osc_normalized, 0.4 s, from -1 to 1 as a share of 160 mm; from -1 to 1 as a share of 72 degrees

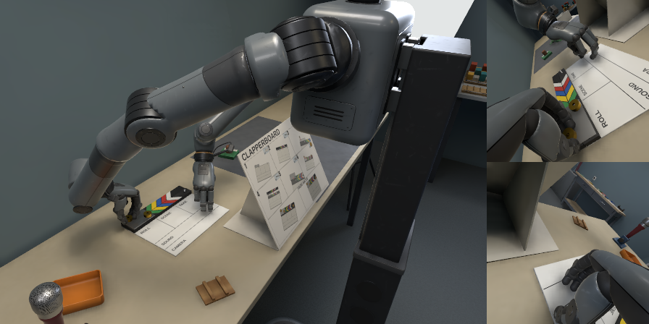R 427 -14 20, 0 0 -100, -50 87 0, 34, tips 17 22 123, 26 73 124, 6 72 124, -13 40 66. L 573 189 36, -1 0 -100, 0 100 0, 16, tips 17 -29 123, 25 -61 124, 6 -62 124, -13 -42 57. Base. Camera -114 779 711, 41 -77 -49, -87 -49 4

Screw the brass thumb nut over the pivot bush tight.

[0.000, 0.000, 0.000, 0.000, 0.000, 0.000, 0.25, 0.000, 0.000, 0.000, 0.000, 0.000, 0.000, 0.000, 0.000, 0.000, 0.000, 0.000, 0.000, -0.006, 0.001, 0.009, 0.000, 0.000, 0.038, 0.96, -0.007, 0.088, 0.026, 0.006, -0.037, 0.009, 0.000, -0.055, 0.020, -0.001, 0.000, 0.000, 0.000, 0.000, 0.000]
